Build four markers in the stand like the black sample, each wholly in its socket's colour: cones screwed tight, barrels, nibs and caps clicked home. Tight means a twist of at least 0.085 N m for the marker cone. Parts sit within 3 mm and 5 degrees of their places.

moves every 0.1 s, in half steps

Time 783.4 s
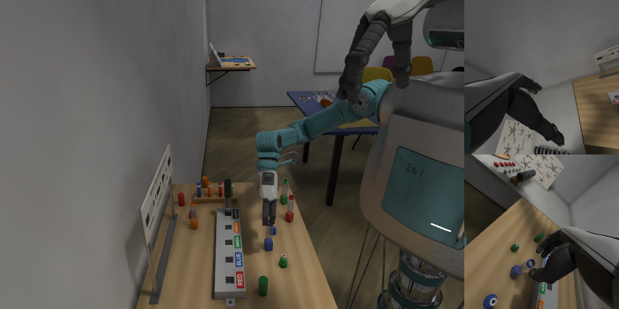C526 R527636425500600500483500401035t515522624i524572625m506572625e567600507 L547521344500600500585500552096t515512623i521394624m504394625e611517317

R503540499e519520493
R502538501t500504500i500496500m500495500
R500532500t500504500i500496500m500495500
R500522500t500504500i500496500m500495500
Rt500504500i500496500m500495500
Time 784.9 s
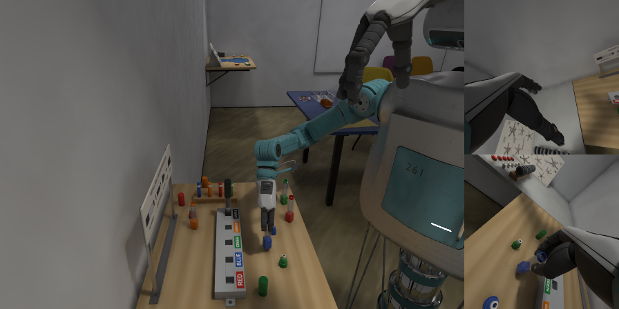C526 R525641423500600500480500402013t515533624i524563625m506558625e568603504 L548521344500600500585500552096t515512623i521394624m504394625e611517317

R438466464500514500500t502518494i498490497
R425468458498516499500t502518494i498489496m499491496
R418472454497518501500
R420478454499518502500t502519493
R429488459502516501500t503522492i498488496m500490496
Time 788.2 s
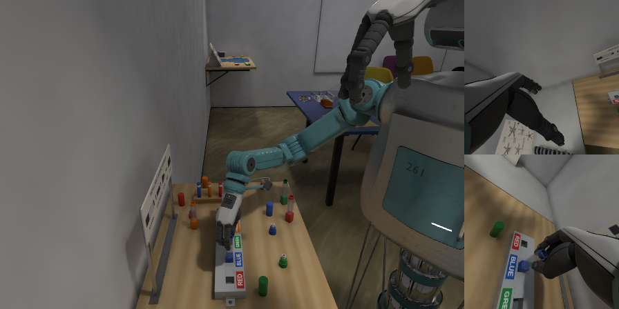C526 R497643407495600496458494410006t517537623i525565626m506551622e555608483 L548521344500600500585500552096t515512623i521394624m504394625e611517317

R505536506503500497500
R503530503
hold
R504518501
R504510499
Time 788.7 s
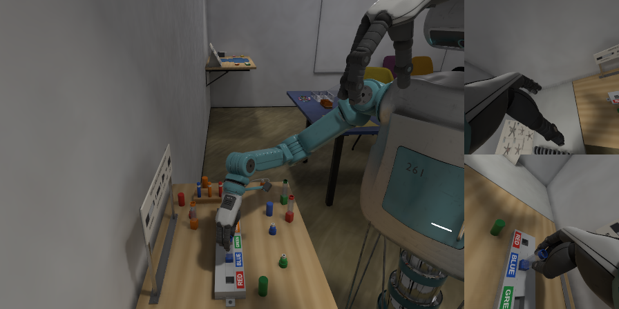C526 R497644408496600496457495410006t517537623i525565626m507551622e555609483 L548521344500600500585500552096t515512623i521394624m504394625e611517317

R503504497
R503500497e502506492
R503498497e502506494
R503498497
hold
hold
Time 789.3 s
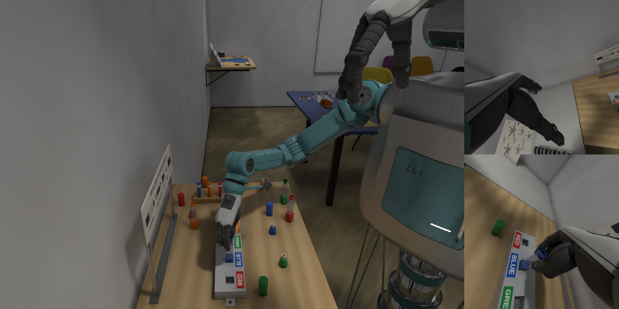C526 R497644408497600497457496410006t517537623i525565626m507551623e555609483 L547521344500600500585500552096t515512623i521394624m504394625e611517317

Rt501514495i498490497m499497498
Rt500499500i500499500m500499500
Ri500501500m500501500
R501496498t500499500i500502500m501502500
R503480499t500499500i500502500m500503500
R503460499t500498500i500503500m500503500
R500448500t499491500i499507499m500515501
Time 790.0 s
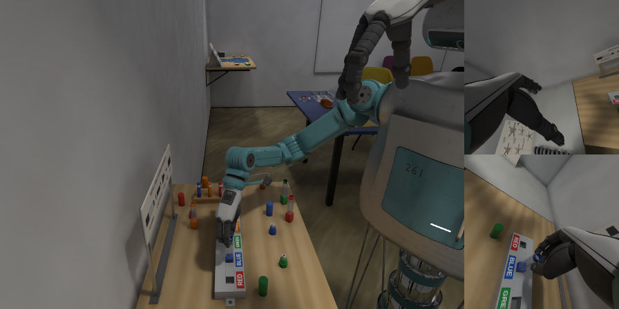C526 R497638407497600497458496410014t517533624i525569626m507555623e554608483 L547521344500600500585500552096t515512623i521394624m504394625e611517317

R496446507500502500500t499488500i499508499m500521501
R482456526500506500500t499490500i499504499m500517501
R467466546501508498500i500499500m500507501
R453478565501512498500i500498500
R445484577503514499500
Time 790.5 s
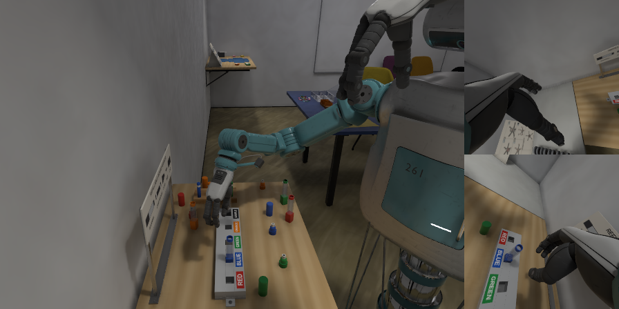C526 R489629418497600498451497413036t516522624i524573625m507573625e551603487 L547521344500600500585500552096t515512623i521394624m504394625e611517317

R440492584503514499500
R440496586501512498500
R440502584501512498500
R441508582503514499500
R444514579503514499500
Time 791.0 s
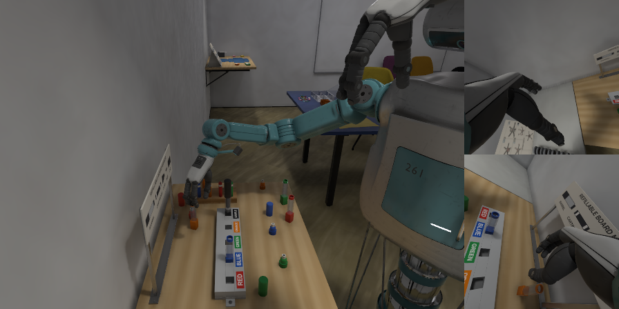C526 R474629441499600499441499419036t516521624i524573625m507572625e549596492 L547521344500600500585500552096t515512623i521394624m504394625e611517317

R448522572503512499500
R462528553501510498500
R477528533500506500500
R491518516502504501500
hold
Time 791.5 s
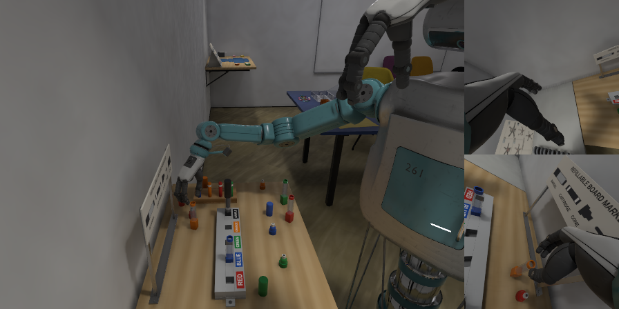C526 R466635451500600500436500423036t516521624i524573625m507572625e547595492 L547521344500600500585500552096t515512623i521394624m504394625e611517317

R500502500
hold
hold
hold
R501516498t499504500i500495500m500495500
R501534498
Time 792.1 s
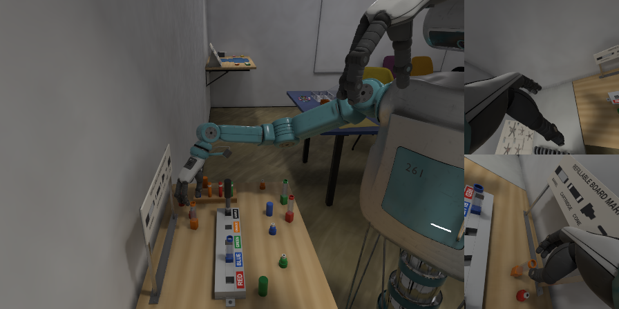C526 R466637451500600500436500423033t515523624i524570625m507570625e547595491 L547521344500600500585500552096t515512623i521394624m504394625e611517317

R501542498i500495500m500495500
R500540500t500503501i500495500m500495500
R500530500t500503501i500495500m500495500
R500520500t500503500i500495500m500495500
R500510500t500505500i500494500m500495500
